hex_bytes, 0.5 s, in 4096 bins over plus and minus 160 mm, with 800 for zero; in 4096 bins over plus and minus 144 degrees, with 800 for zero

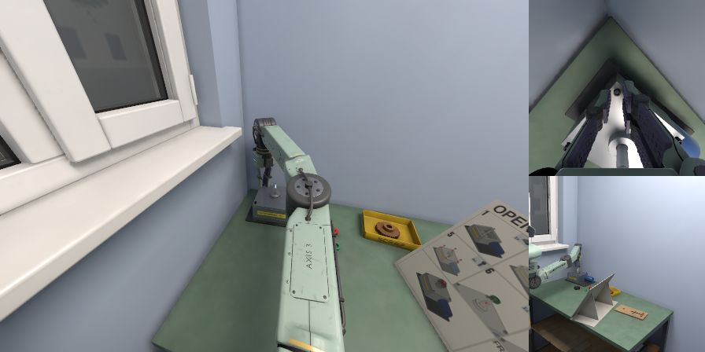R -4 435 671, -2 100 3, 89 1 47, 16. Base. Camera 537, 0 51 86, 100 0 0

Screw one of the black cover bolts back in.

8068267FD8037FF67FDD7800800800
